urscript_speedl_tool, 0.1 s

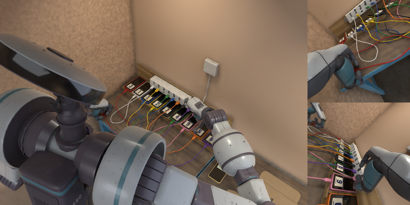R 198 1024 906, 4 89 46, -47 -39 79, 17, tips 24 31 134, 25 85 135, 9 54 93. L -313 1175 1006, 4 100 3, -71 5 -71, 9, tips 24 -38 133, 26 -79 135, 8 -54 93. Base. Camera 1177, -1 72 69, 100 1 0

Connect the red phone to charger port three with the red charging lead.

speedl(in_tool([0.000, 0.000, 0.000, 0.00, 0.00, 0.00]), a=5) # right
rq_move(218) # right
set_thumb([0.000, 0.000, 0.000]) # right
set_index([0.000, 0.000, 0.000]) # right
set_middle([0.000, 0.000, 0.000]) # right
speedl(in_tool([0.003, 0.003, 0.007, 0.00, 0.00, 0.00]), a=5) # left
rq_move(237) # left
set_thumb([0.000, 0.000, 0.000]) # left
set_index([0.000, 0.000, 0.000]) # left
set_middle([0.000, 0.000, 0.000]) # left
set_base([0.000, 0.000, 0.00])
